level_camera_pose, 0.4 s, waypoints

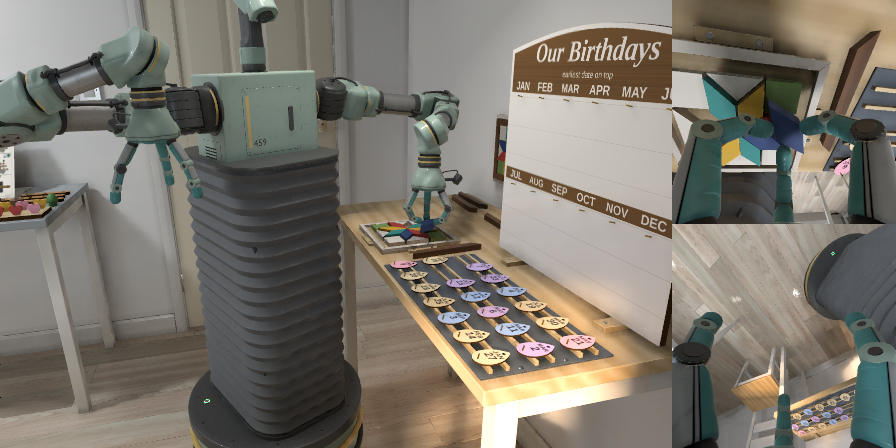R -335 210 896, 0 100 0, 79 0 61, 142, tips 0 -82 147, 71 41 147, -71 41 147. L 228 412 1250, -4 99 -11, 77 -4 -63, 31, tips 0 27 133, 18 -11 132, -19 -11 132. Base. Camera 468, -1 31 95, 100 4 0
R416552474500600500579500561142t500500500i500500500m500500500 L557603563496599489577496437031t500500500i500500500m500500500 B500500500

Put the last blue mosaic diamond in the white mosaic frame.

R415552475500600500579500561142 L556602563496599489577496437016t500494497i499504499m502505498 B458459584
